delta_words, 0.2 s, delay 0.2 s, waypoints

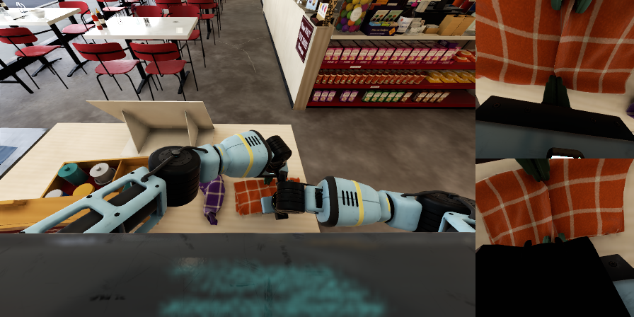R 128 607 253, -3 96 27, 99 0 11, 17. L 119 609 366, 0 100 8, -100 0 1, 2. Base. Head 0 52. Camera 623, 0 78 62, 100 0 0

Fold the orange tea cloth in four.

R down 1 tipaway 0 close 6 L down 2 tipaway 0 close 1 B500500500 E499500
